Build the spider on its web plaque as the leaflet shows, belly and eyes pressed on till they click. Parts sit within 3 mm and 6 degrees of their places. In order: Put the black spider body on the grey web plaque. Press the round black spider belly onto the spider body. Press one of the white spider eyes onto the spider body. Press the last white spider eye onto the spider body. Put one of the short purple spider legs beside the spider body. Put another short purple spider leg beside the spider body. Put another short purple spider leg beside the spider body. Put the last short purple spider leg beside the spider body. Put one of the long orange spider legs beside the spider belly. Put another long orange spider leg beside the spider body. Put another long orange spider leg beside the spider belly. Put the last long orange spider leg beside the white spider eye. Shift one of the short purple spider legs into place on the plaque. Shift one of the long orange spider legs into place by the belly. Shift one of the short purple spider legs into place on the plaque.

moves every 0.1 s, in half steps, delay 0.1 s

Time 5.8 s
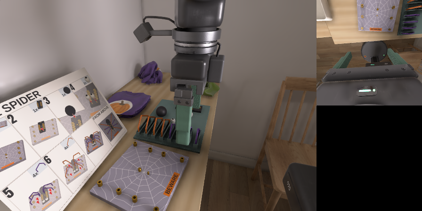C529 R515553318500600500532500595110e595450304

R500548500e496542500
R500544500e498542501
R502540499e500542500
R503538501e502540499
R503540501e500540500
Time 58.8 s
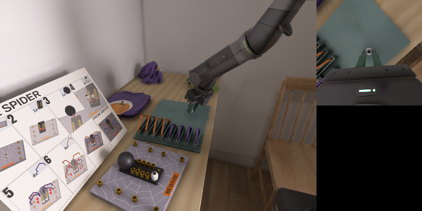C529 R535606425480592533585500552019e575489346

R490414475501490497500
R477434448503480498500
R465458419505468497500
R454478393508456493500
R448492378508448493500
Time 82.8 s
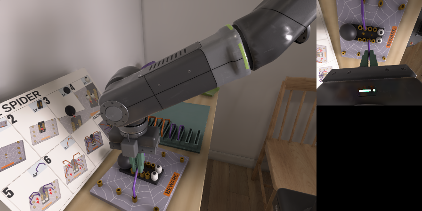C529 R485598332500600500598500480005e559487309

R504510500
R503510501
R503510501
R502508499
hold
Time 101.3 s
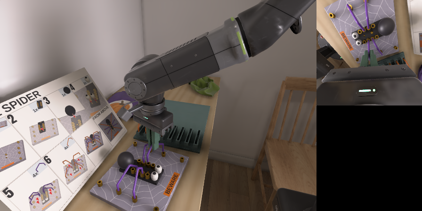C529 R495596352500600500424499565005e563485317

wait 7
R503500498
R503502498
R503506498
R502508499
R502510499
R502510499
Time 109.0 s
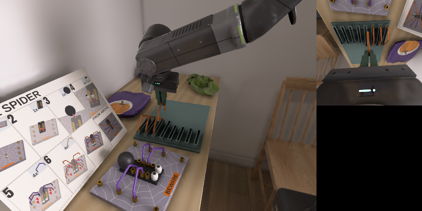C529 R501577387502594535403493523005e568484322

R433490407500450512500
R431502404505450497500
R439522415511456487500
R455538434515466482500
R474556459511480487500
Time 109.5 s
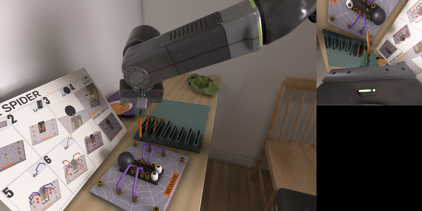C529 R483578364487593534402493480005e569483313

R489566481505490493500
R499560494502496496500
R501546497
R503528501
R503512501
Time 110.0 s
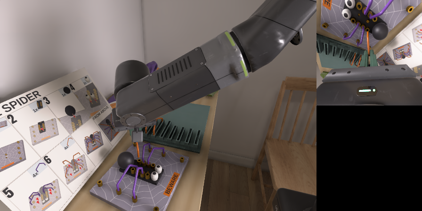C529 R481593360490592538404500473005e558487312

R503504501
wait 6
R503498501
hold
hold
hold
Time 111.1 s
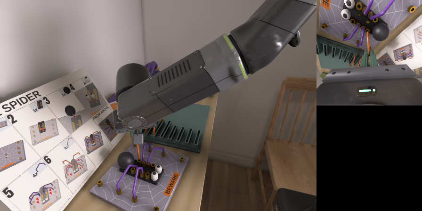C529 R481594360490592538404500473005e558488312

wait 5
R502500499
R502502499
R503504501
R503506501
R502508499
R500510500
R500510500
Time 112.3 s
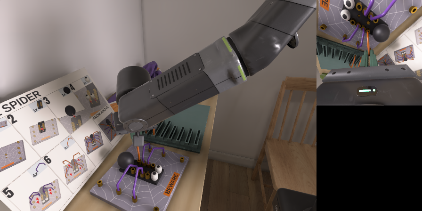C529 R481596360490592538404500473005e557488313

R503510501
R503508501
R502506499
R502504499
hold
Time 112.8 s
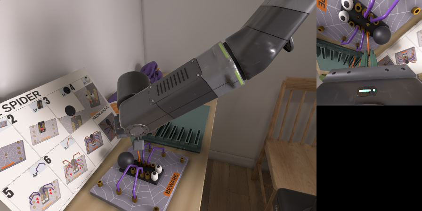C529 R481599360490592538404500473005e555489313

hold
R503500501498500501510
R503500501500500500508
R502502499500500500500
hold
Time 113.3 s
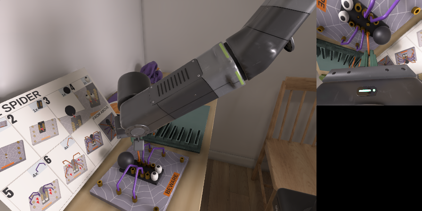C529 R481599360490592538404500473013e555489313

hold
hold
R503496501
R503492501
R502486499
R502478499
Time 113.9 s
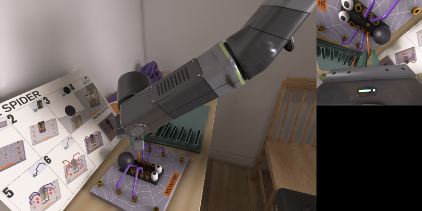C529 R481598360490592538404500473013e556489313

R500466500
R501454502
R506452510496504505500
R513458527486512512500
R523474552478522517509
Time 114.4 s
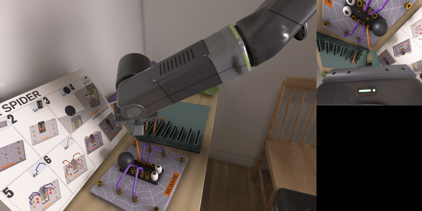C529 R482587363487593534403495477013e563485313

R536494579471536521500
R544512597465546516500
R551520604463550500500
R548524592467546487500
R540524569472538479500
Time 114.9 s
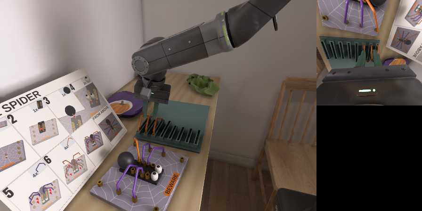C529 R493590388490599510403488521022e562488329

R529520543480526481500
R517516522490512490500
R508508507495504496500
hold
hold
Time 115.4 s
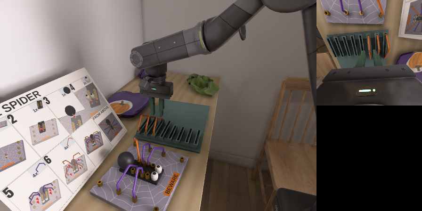C529 R497594394500600499406500533022e557493337

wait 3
R501498497
hold
R501498497
hold
hold
R501506497
R499514498
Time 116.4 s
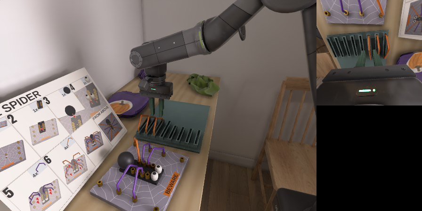C529 R497594394500600500406500533022e557493337

R499524498
R501528497
R501522497
R502512499
R502504499
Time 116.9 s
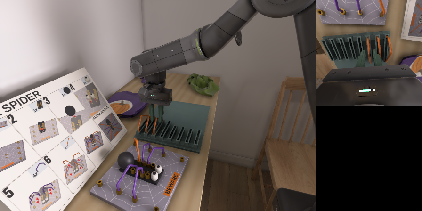C529 R497600394500600500406500533022e555495338

hold
R501498497503500501478
hold
R502498499500500500500
hold
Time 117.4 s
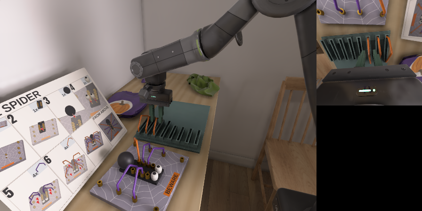C529 R497600394500600501406500533016e555495338

hold
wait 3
R501494497
R502486499
R502468499
R502450499
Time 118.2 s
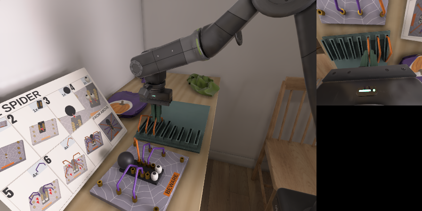C529 R497598394500600500406500533005e556494337

R501430497500502500500
R501418495501504502500
R498422485505514509500
R495436475510528517500
R492458458512546528500
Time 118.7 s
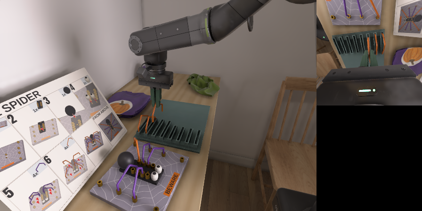C529 R496580392495600503409495541005e565487330

R490476446509562536500
R491486436503572537500
R492488431495576535500
R494486425485580527500
R494484422476582523500
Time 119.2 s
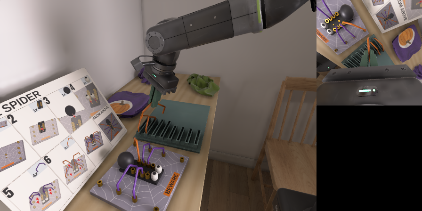C529 R494575378473595516448471581005e578480319

R494488422470582520500
R498490420468580516500
R497492419467580515500
R497496419466582513500
R498502420466582506500
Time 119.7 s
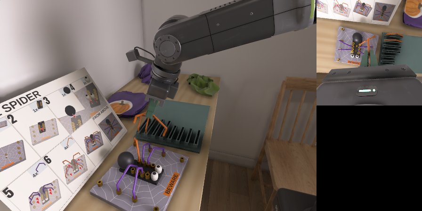C529 R492572356469594515524493597005e586477311

R499508422466580497500
R503512425469578486500
R505518428472576475500
R506530439477566472500
R504542451482552473500
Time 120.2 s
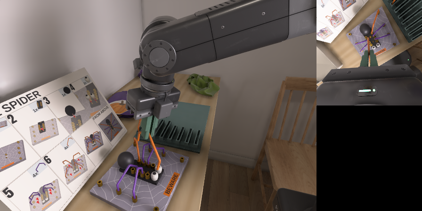C529 R492575334487599505587508548005e579479307

R505556469490532483500
R504568484495516491500
R503562494498506497500
R502550499
R501530502
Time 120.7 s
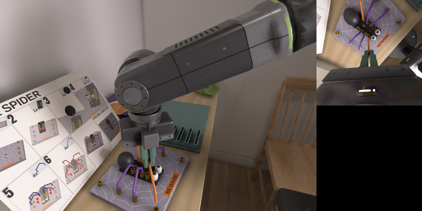C529 R493590328500600500596500528005e569482307

R503514501
hold
hold
hold
hold
R501498502500502500500
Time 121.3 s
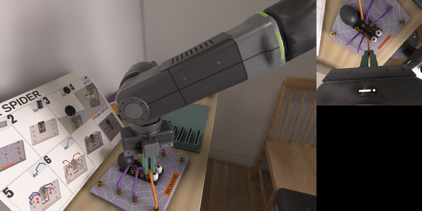C529 R493594328500600500596500528005e567483307

hold
R504500502
R503500501
hold
hold
hold
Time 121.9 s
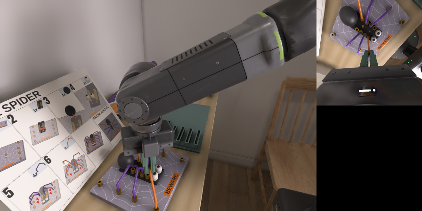C529 R493594328500600500596500527005e567483307

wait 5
R503500501
R503502501
R503506501500498500500
R502508499
R502508499
R502510499
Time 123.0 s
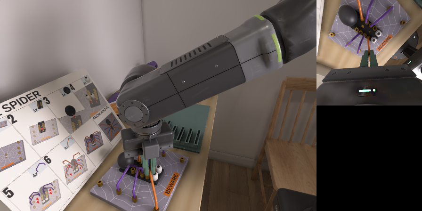C529 R493596328500600500596500528005e566483307

R503510501
R503510501
R503506501
R502504499
R502502499
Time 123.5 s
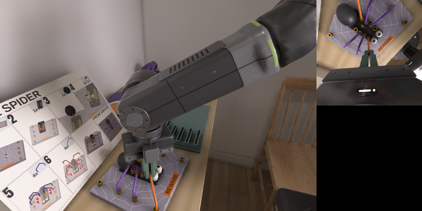C529 R493598328500600500596500528005e564484307

hold
hold
R502498499
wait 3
R501500502500500500510
R501500502500500500508
hold
hold
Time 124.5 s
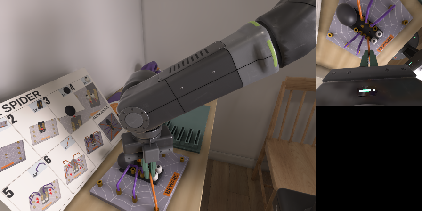C529 R493598328500600500596500528014e564484307

R502498499
R503496498
R503490498
R503480501
R501468502
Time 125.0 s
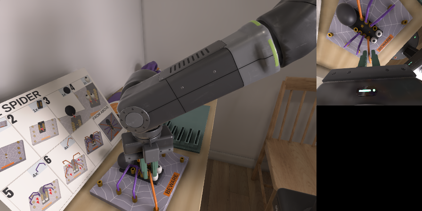C529 R493598328500600500596500528013e565484307

R502456503499502503500
R500452512502504508500
R495458535508508521500
R489470564512516532509
R486486596513524539500
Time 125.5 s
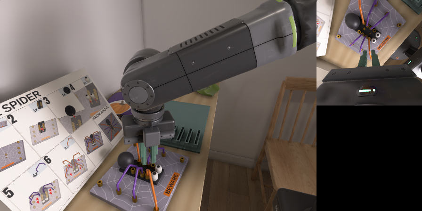C529 R493587332493600503597506525013e573481307

R484500620512530537500
R487508634509534527500
R490510639508536514500
R495514639506538499500
R497514635508538486500
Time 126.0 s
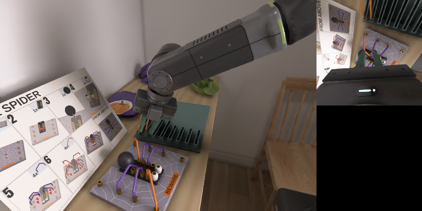C529 R489587367471594519595531497022e571482318

R503514625514538471500
R506516607516534460500
R508518578518528459500
R508518553515520466500
R506514527510510481500
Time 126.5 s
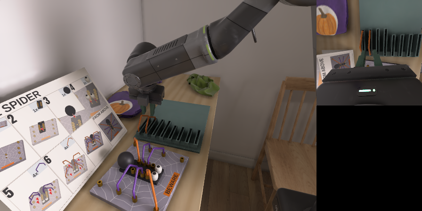C529 R489591394503594533595508471022e554492328

R503510510503504494500
hold
hold
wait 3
R501498497
hold
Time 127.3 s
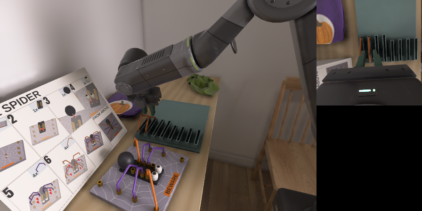C529 R490594398512592536594500467022e549496331

hold
hold
R501506497502500499500
R501514497
R501524497
R502528499
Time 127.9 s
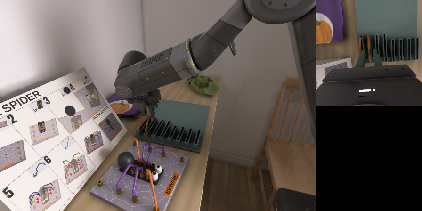C529 R489597397513592537594500467022e548497331

R502522499
R502512499
hold
hold
R502498499500500500478
hold
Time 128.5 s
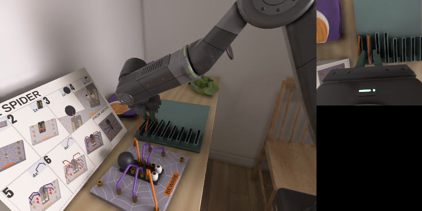C529 R490600397513592537594500467022e547498331

hold
hold
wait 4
R500492500
R500484500
R502466499
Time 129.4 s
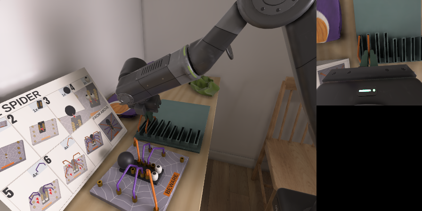C529 R489599397513592537594500467005e547498331

R502448499
R501426497
R499414494498496501500
R495420484493482508500
R488434472490468515500
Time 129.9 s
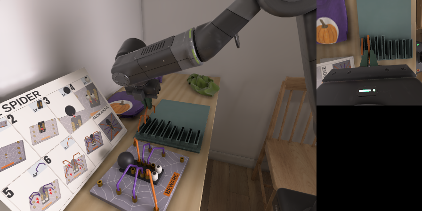C529 R489582397511593536595501470005e555492328

R482458457489450520500
R476480442488436523500
R474492434492426518500
R475498429500420512500
R477502423508416502500
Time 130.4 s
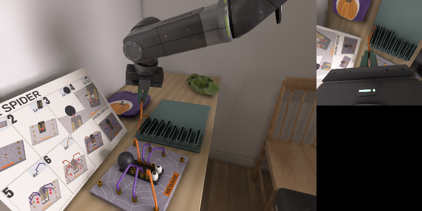C529 R484575385481595526597516517005e566485322

R477500421513414495500
R477500421516414491500
R478500422518414492500
R480500421519414493500
R482500420516414495500
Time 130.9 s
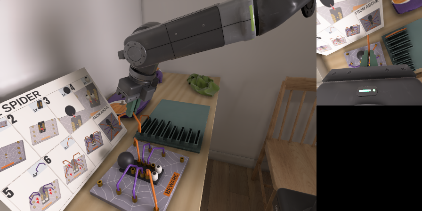C529 R476575362467593514549504587005e571482314

R480500421510414497500
R481500423503418498500
R483512431498428501500
R489528444496440505500
R492550463496458505500
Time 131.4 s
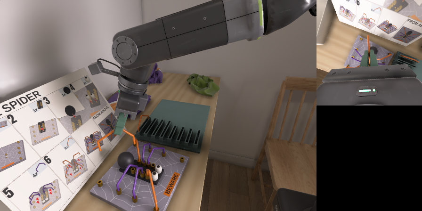C529 R471577342464593493478498597005e569483313

R498564480495478503500
R500564493497492502500
R502552499
R503532501
R503514501
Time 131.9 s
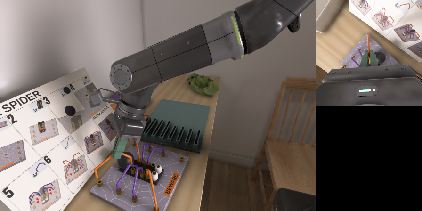C529 R470593338464592485463500593005e561486315

hold
R502502499
R502500499
hold
hold
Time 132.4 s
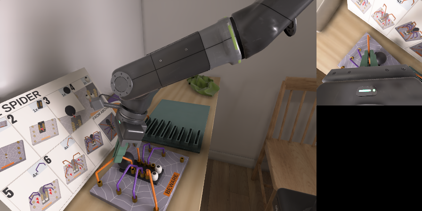C529 R470594338464592485463500593005e561486315

hold
R503498501
hold
R503498501
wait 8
R503500501500498500500
R504504500
R504506500
R503508501
R502510499
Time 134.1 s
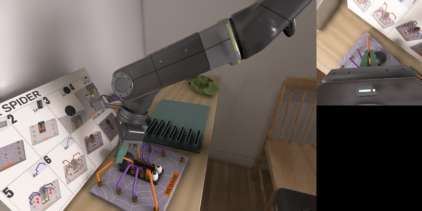C529 R471595338464592485462500593005e561486315

R502510499
R502510499
R503508501
R502506499
R502504499
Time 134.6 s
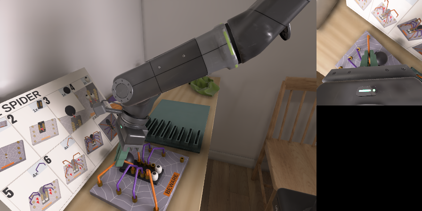C529 R471598338464592485462500593005e559487316

hold
hold
R502498499
hold
hold
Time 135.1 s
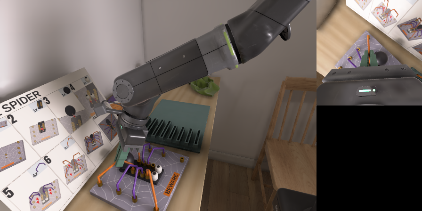C529 R471598338464592485463500593005e559487316

hold
R502500499500500500510
R502500499500500500508
hold
hold
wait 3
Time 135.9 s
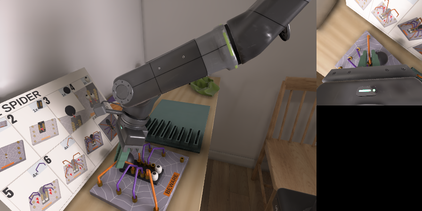C529 R471598338464592485463500593013e559487316

R503496501
R501492502
R500482500
R502472499
R502460499
R503456505504498500500
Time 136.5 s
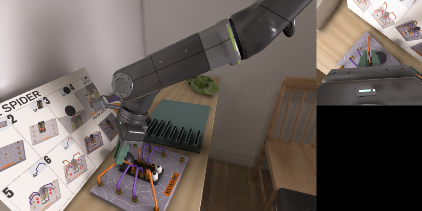C529 R471594338464592485463500593013e561486315

R504456523514494501500
R506464547524488502509
R513480578537478500500
R516494604545468497500
R517504622544462496500
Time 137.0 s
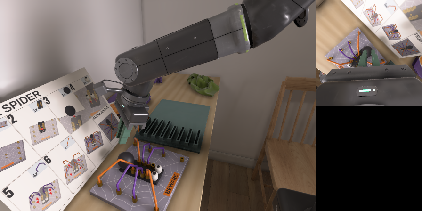C529 R472586351465594501451481585013e565484315

R519512630536456491500
R521516629528454484500
R523516620517454477500
R525516608503456466500
R524516594493462460500
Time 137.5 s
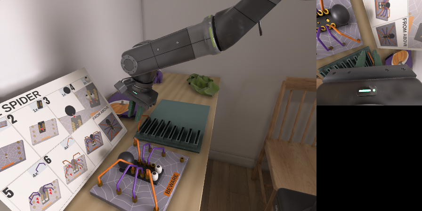C529 R478589384476596511418473551022e559489327

R519518570488470463500
R517518546488480472500
R510512522493490483500
R504508507
hold
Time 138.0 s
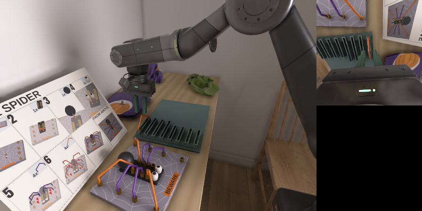C529 R481593399500600500406500533022e547502341

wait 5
R501498497
hold
hold
R502506499500498500500
R503514501
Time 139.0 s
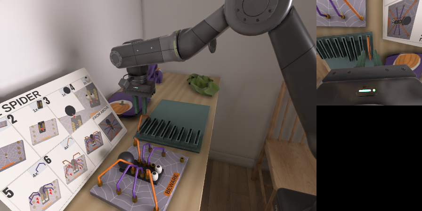C529 R481594399500600500406500534022e546502341

R503522501
R502526499502500499500
R503522498
R502512499
R502504499
